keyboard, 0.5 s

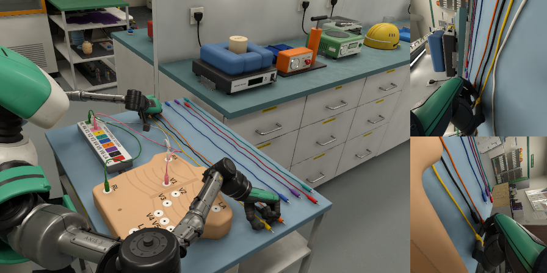R 199 684 631, 31 84 -44, 81 0 58, 0, tips 17 36 106, 18 59 107, 7 44 66, -10 40 58, -21 40 53. L -203 682 1217, -37 73 58, -83 2 -56, 1, tips 17 -36 106, 18 -58 107, 7 -44 67, -9 -40 59, -21 -40 53. Base. Camera 1523, 3 53 84, 100 -5 0

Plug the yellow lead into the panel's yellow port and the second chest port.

R> a11 r49 w7 i1 q1 j2 x1 thumb -1 -7 4 index -1 7 4 middle 0 1 -2 ring -1 3 -3 little 0 1 -2 L> d4 r50 s15 k2 l1 x1 thumb -1 5 3 index -1 -5 3 middle 0 -1 -3 ring -1 -2 -3 little -1 -2 -2
